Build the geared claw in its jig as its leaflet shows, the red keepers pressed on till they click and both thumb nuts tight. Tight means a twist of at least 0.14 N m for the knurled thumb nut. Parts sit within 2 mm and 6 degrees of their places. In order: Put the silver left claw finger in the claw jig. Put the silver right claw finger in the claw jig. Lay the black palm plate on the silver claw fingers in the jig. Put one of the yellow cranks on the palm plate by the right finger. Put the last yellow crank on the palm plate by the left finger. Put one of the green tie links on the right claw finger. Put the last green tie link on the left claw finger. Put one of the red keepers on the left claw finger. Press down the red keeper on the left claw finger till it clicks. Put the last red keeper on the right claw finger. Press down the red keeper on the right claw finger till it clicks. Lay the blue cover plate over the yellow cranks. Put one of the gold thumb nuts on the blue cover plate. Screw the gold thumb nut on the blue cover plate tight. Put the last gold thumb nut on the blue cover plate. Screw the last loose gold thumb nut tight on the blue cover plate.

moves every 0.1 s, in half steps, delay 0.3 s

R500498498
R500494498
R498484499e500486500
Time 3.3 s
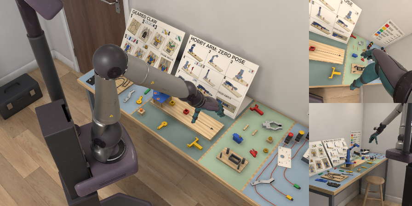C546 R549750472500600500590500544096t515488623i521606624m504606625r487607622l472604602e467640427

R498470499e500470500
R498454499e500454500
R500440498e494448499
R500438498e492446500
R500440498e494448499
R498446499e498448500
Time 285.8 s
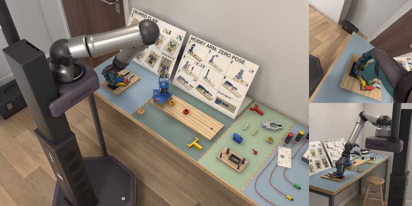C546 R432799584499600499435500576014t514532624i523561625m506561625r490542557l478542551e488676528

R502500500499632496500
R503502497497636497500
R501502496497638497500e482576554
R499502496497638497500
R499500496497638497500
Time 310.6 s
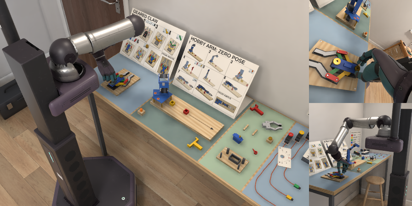C546 R432797585500600500568500426025t516527625i523566625m506567626r490540562l478540556e473697564

R499498496501352498500l501500501
R499498496502352500500e491432498
R499498496500352500500
R499498496500352500500l500499501e508426472
R499498496500354500500
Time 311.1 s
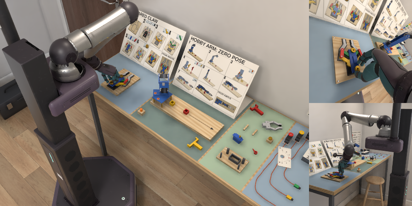C546 R432797585500600500596500527025t516527625i523566625m506567626r490540565l479540559e467684571

R499498496502354501500
R499498494500356502500e542444416
R500500492500360502500e577472365
R504500491500378500500e591504337
R509498494502396500500e590530329
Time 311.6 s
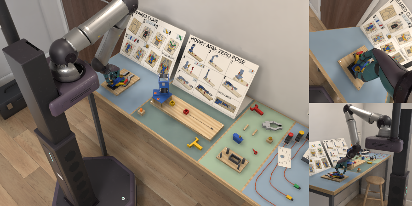C546 R431796585500600501520499598025t516527625i523566625m506567626r490540566l478539560e468668566

R507498496500410500500e582568321
R508500500500416500500e574614306
R509500502500414500500e556642325
R511498504502412501500e532640373
R505496503500402502500e512614446
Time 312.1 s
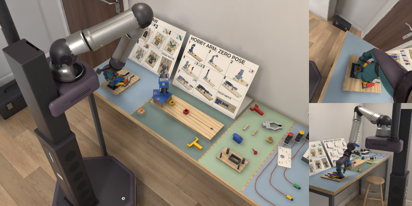C546 R431797584500600500440500580025t516527625i523566625m506567626r490540566l478539560e484668538

R501496504500384502500
R499500502500384502500
R499502502500418502500
R498508500
R498508500
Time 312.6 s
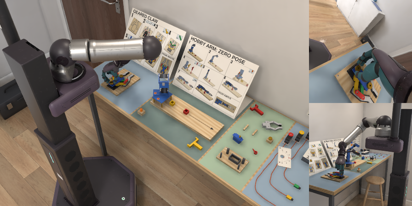C546 R432797584501600501402501518025t516527625i523566625m506567626r490540566l478539560e492693516

R498508500
R500504500
hold
hold
Rt499504500i500497500m500495500
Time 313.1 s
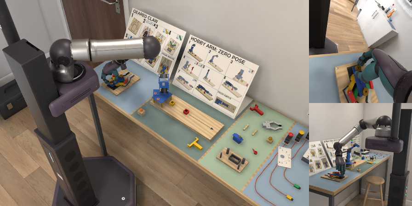C546 R432798584500600501400500492025t516527625i523566625m506567626r490540566l478539560e491698523

Rt499506500i500496500m500494500
Ri500495500m500494500
R498500500t500503500i500495500m500498499
Rt500500499i500495500m500499499
Rt500505499i500499500m500496499
Rt501510498i500498499m500495499r500500499l501500499
Rt501511497m500494498r500500497l501500497
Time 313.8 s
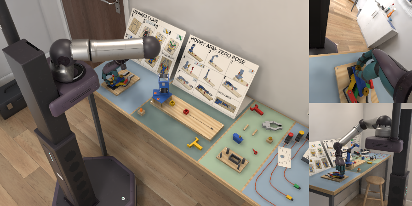C546 R432798584500600501400500493017t515530625i524562626m507562626r490540566l478539560e491698524

Ri499497498
Rr500500497l501500497
R498502499500502500500i499496499r500500497l501500497
R498502499500530500500m499495498
R499502496500568500500t500510497r500500497l500500498e506484445
R499500496500600500500t500512497i499496499m499495498r500501497l500500498
R499500496500614500500t501512497i499495499m500494498
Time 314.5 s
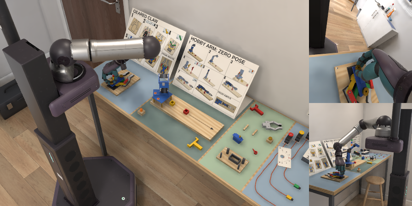C546 R432799585500600501400500493015t516531624i523562625m507561626r490540562l479539556e491698524

R498502499500612500500i499495498r500501498l500501498
R496502499500604502500r500501498
R498500499500586502500t503512497
R501498498502554500500
R501500498501526498500t505513496i500497499r499501499l500501499
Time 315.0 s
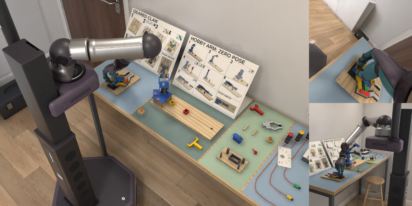C546 R432799584500600500416500554014t513532624i523561625m506561626r490540558l479539553e492688517

R501500498
hold
hold
R500500498t502507498i499497499m500495498r500501500
R499500496t500501500i500499500m500499500r501500500
